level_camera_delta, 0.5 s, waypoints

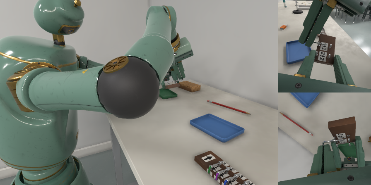R 141 142 585, 39 83 40, -92 39 8, 2. L 107 177 602, 9 33 -94, -99 17 -4, 39. Camera 295, -1 33 95, 100 4 0

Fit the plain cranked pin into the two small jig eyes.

R493501499500501500498 L500500500500500500490
